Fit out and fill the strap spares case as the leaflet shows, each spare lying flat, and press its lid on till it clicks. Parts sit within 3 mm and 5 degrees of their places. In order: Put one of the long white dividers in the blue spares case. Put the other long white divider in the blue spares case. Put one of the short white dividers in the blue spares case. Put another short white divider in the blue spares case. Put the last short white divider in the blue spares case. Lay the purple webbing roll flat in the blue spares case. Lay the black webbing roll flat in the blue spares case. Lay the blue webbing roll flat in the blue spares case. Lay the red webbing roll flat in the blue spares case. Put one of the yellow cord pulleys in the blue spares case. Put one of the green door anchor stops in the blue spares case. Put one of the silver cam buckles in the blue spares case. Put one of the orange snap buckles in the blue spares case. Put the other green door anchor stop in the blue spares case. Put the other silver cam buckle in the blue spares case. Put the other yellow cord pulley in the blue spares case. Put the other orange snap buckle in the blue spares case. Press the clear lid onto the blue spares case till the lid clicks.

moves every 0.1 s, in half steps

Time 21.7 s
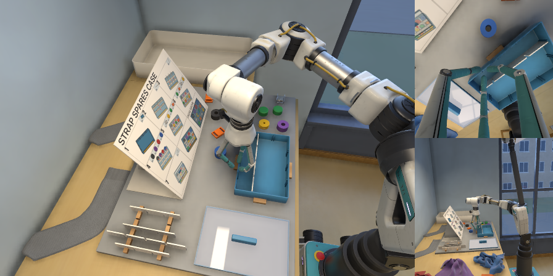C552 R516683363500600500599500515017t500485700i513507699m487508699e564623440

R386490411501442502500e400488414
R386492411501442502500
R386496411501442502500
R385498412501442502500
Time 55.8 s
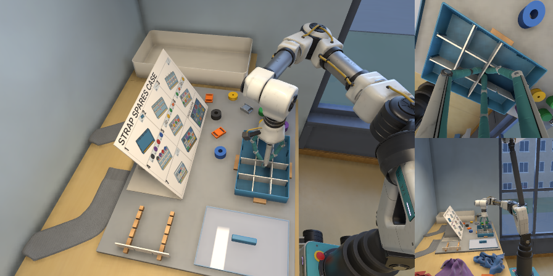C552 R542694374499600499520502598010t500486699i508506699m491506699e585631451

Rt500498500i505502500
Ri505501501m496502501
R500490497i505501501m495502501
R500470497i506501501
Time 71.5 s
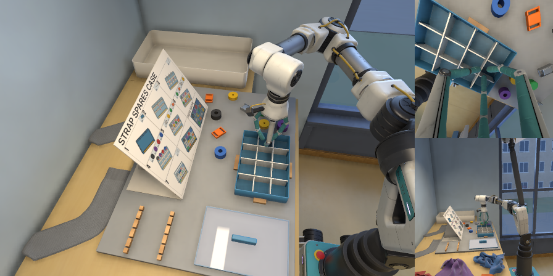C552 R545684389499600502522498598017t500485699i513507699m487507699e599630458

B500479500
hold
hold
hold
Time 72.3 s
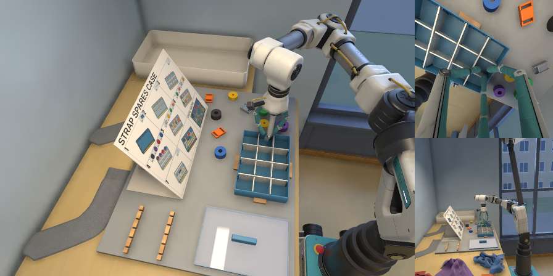C552 R546684395499600502522498598017t500485699i513507699m487507699e599630462

hold
hold
hold
hold
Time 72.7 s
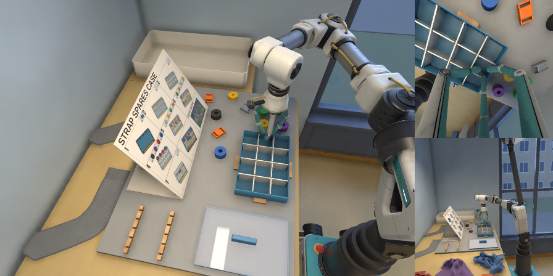C552 R546684396499600501522499598017t500485699i513507699m487507699e600630463

R515496507500488500500t500495500i504503500m495503500
R528494519500472500500t500490500i509506500m491505500
R550492536499454498500t500485500i513508500m487508500
R566492549499438498500t500487500i513507500m488507500
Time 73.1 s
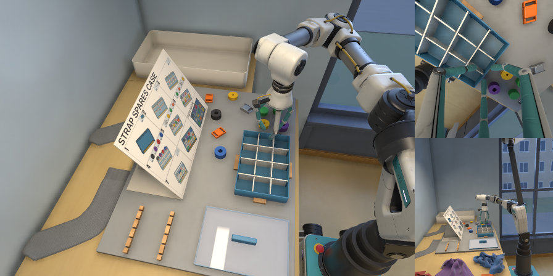C552 R551683399499600501506499600043t500471699i524514699m476514699e606630464

R579496557499426498500
R583502559499420498500
R578510555499424498500
R567518546500432497500
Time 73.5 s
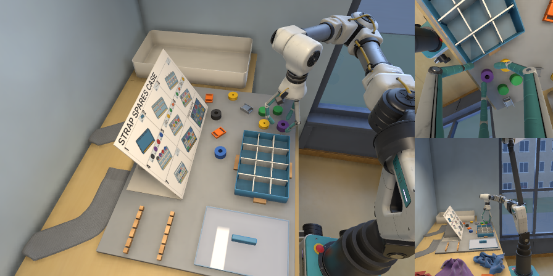C552 R563684409499600500466500594055t500466699i530517699m471517699e627631465

R547528533502452499500
R528532519
R513526508
R506514501
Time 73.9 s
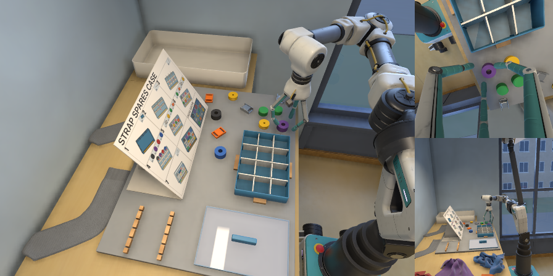C552 R568689412500600500451500587055t500466699i530517699m471517699e638631463

hold
hold
hold
R500510497
R502524499497500500500
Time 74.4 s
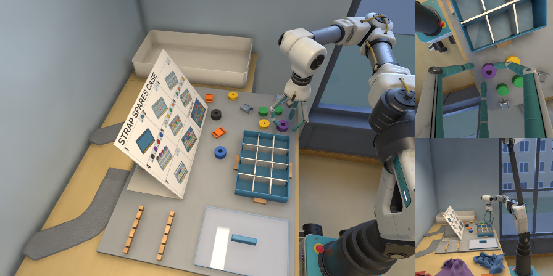C552 R568690412500600500451500587055t500466699i530517699m471517699e639631463

R502532499
R502530499t500502500i498499500m502499500
R500524497t500508500i493496500m507496500
R502514496t500502500i499500500m501499500
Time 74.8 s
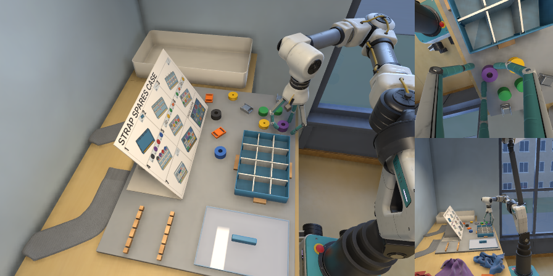C552 R568695412500600499451501587049t500469699i527516699m473516699e640631463

R500506497t500504499i494496499m506496499
Rt500505499i492495498m508496498
Rt500506499i491495498m509495498
Rt500504499i491497498
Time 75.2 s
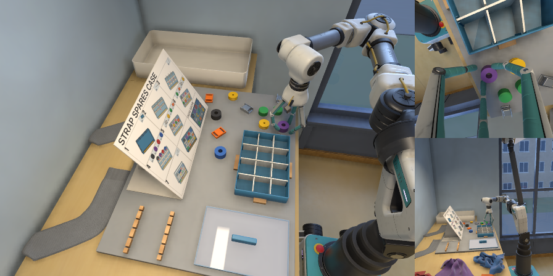C552 R568696412500600499451501587040t500476698i525512699m475512699e640631463

hold
Rt500501500
hold
R502494496
R503476498
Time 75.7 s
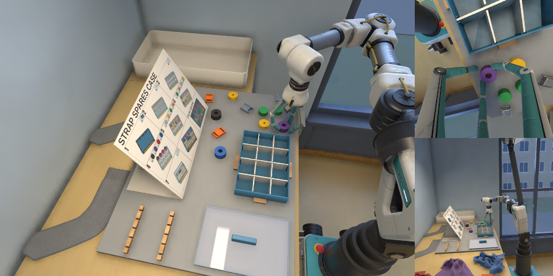C552 R568696412500600499451501587038t500478698i525512699m475511699e640631463

R500452497
R493430490
R483420475500498500500
R462432449500492500500
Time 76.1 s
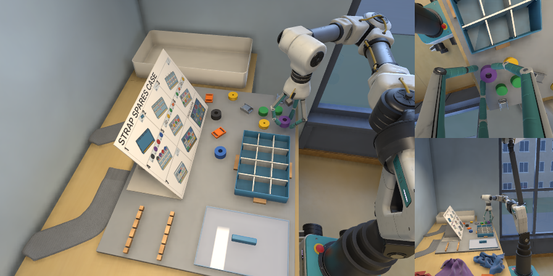C552 R566686411500600499451501587038t500478698i525512699m475511699e637631463

R440448422502488499500
R424468402502484499500e324494504
R416478390502482499500e315488491
R414486387501482502500
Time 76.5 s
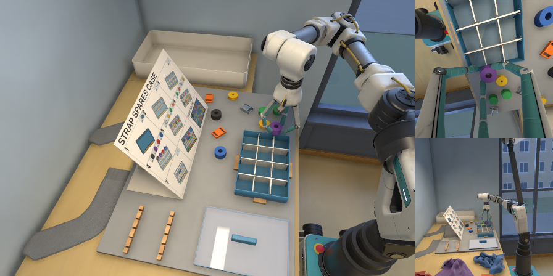C552 R554681397501600500443501582038t500478698i525512699m475511699e610630464

R412492386501482502500
R411500384498482501500
R411504384498482501500e344496438
R413508387498482501500e361496434
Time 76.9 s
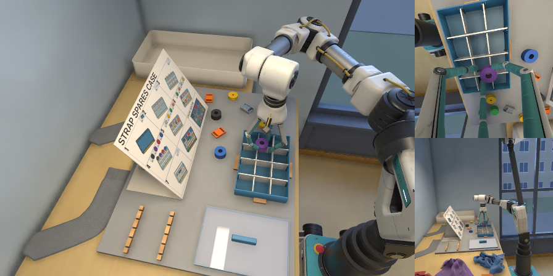C552 R540681379501600500436501576038t500478698i525512699m475511699e582629457

R421510394500484503500
R440516418500488503500
R460522443500492503500
R478518469
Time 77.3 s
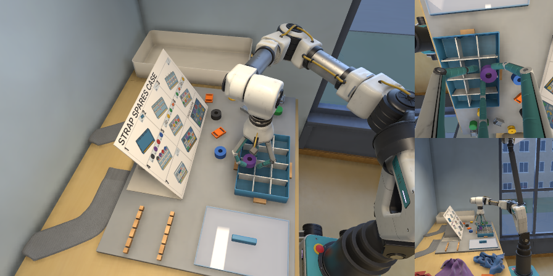C552 R530684366500600500431500572038t500478698i525512699m475511699e564628447

R491510484
hold
R500500497500500500500
hold
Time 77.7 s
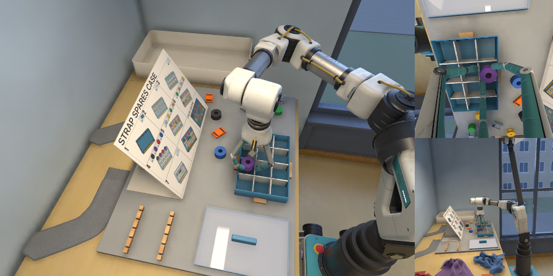C552 R529685365500600500430500572038t500478698i525512699m475511699e563629446

hold
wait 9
R502498496
R502506496
R502516496
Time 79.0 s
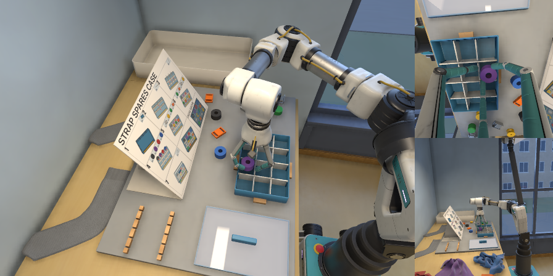C552 R529685365500600500430500572038t500478698i525512699m475511699e562629446

R503522498
R503522498
Rt500497500i495500499m505500499
Rt500492501i500503500m500503500
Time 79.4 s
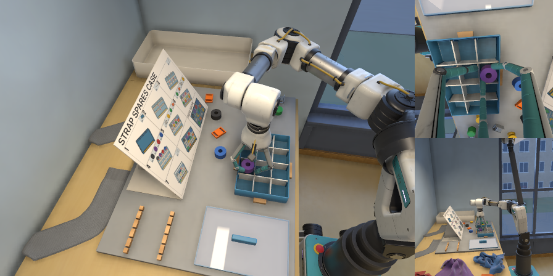C552 R529689365500600500430500572039t500477698i525512699m475511699e563631446

Rt500490502i504505501m496506501
Rt500492502i504505501m495506501
Ri504503501
Rt500499500i502501500m498501500
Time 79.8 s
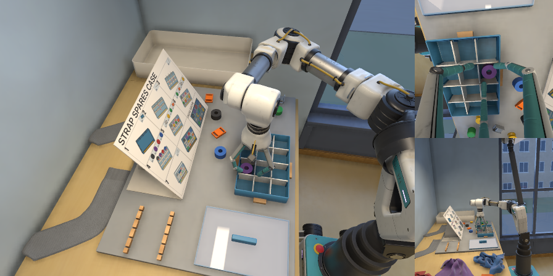C552 R529689365500600500430500572055t500466700i530517700m470517700e563631446

hold
R502496499
R497482507
R492470523503498500500m501500500
R479466554
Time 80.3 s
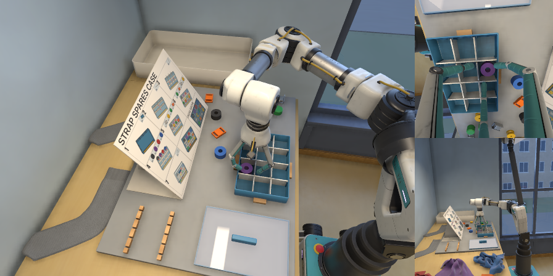C552 R528686367500600500430500571055t500466700i530517700m470517700e563630446

R468472586500496500500
R461480611500494500500
R456486626500494500500e583500549
R454490630500494500500
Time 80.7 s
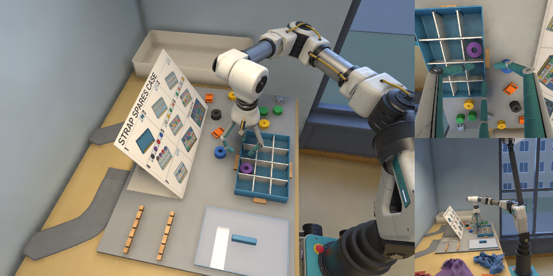C552 R522683385500600500428500569055t500466700i530517700m471517700e573630453

R454492633
R454496633503494500500
R454500633
R453502631503494500500
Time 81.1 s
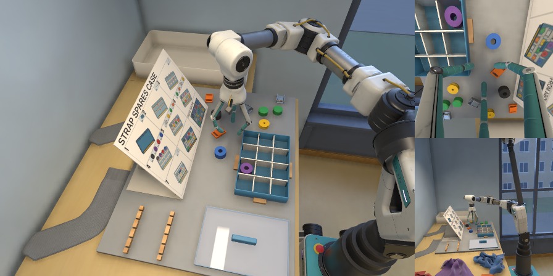C552 R514683406500600500426500567055t500466700i530517700m471517700e583630457

R453506631501494502500
R455508624
R460512614501496502500
R471522584
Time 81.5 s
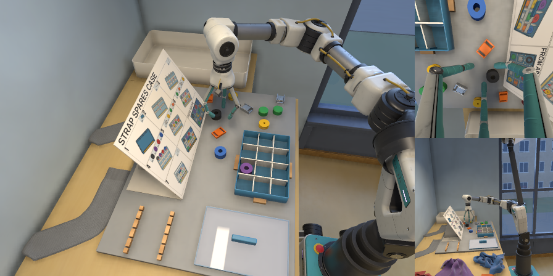C552 R507685425500600499424501565055t500466700i530517700m471517700e587631459

R481532553
R493526525
R499514508
hold
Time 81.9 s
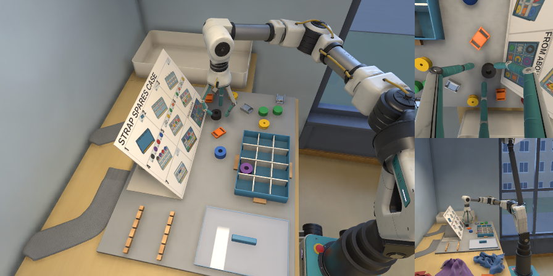C552 R506689431500600500424500565055t500466700i530517700m471517700e588633459

hold
hold
R500512497e500500500
R502524496e507502503
R503532498
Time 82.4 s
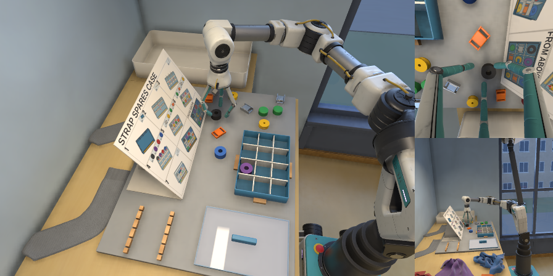C552 R505691431500600500424500565055t500466700i530517700m471517700e589633460

R503532498t500503500i498499500m502498500
R502524499t500509500i493496500m507495500
R502516499t500502500i498499500m502498500
Rt500506498i492495498m508496498
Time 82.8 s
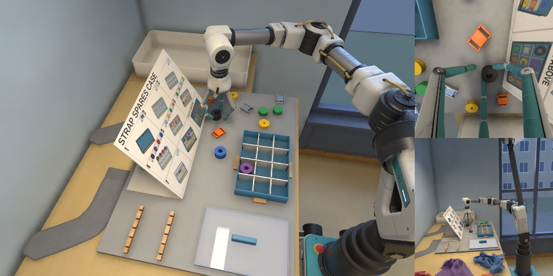C552 R506695431500600500424500565045t500473700i526515700m474514700e589634460

Rt500505498i491495498m509496498
Rt500507499i490495498m510495498
hold
Rt500501500
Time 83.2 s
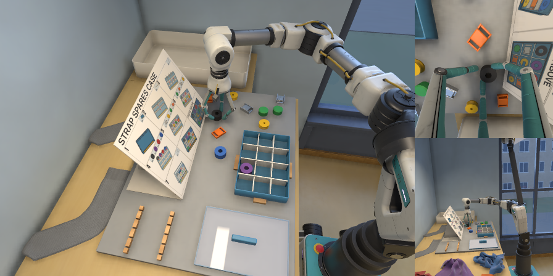C552 R506696431500600500424500565038t500479698i525512699m476510699e589634460

hold
hold
R500494497
R502476496
R502452496
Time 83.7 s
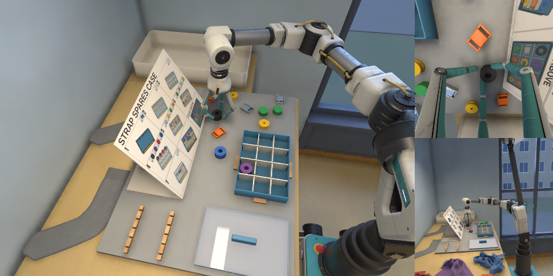C552 R506696431500600500424500565038t500479698i525512699m476510699e589634460

R503428490
R507416478
R514430446
R524452410
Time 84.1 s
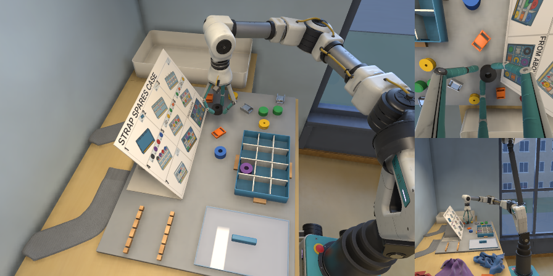C552 R506685428500600500424500565038t500479698i525512699m476510699e588631459

R532472382
R536482367
R539488360e457494481
R540490359e453492479
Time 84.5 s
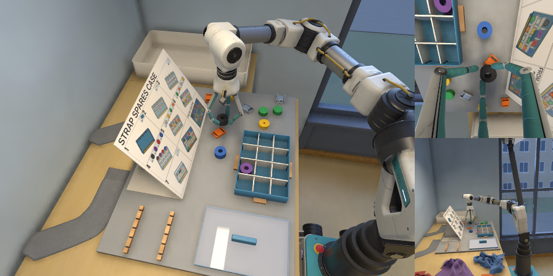C552 R511681409500600501424499565038t500479698i525512699m476510699e582630457

R540492359
R540496359
R538498359
R539502358
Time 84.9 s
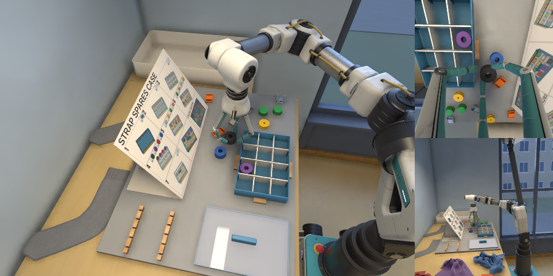C552 R517681387500600501424499565038t500479698i525512699m476510699e572628452

R539504358
R539506360e421496443
R538506363e421494436
R537508371e424494434
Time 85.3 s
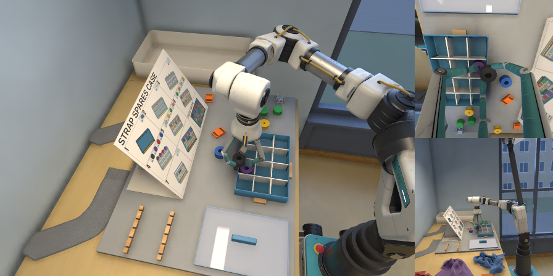C552 R523682365500600501424499565038t500479698i525512699m476510699e559628443

R531516398e442502445
R521522429
R511518460
hold
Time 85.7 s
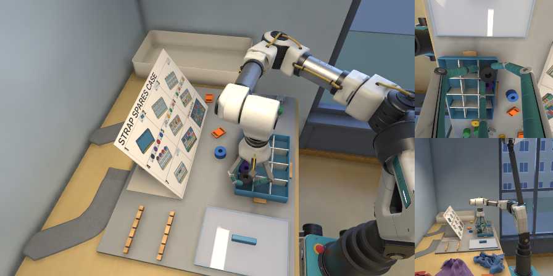C552 R526685351500600501424500565038t500479698i525512699m476510699e550628435

hold
hold
R503498498
hold
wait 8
